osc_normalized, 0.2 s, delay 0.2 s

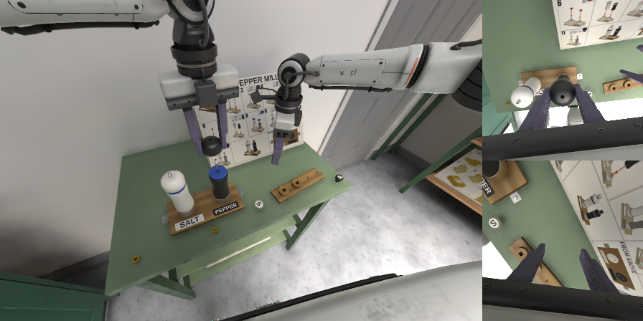R 518 -221 86, 0 0 -100, 90 -43 0, 72. L 452 -8 212, 0 0 -100, 21 -98 0, 48. Base. Camera 149 -17 469, 68 -14 -72, -21 -98 0

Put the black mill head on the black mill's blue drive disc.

[0.000, 0.000, 0.000, 0.000, 0.000, 0.000, -0.13, -0.024, -0.005, -0.004, 0.000, 0.000, 0.000, 0.34, 0.000, 0.000, 0.000]
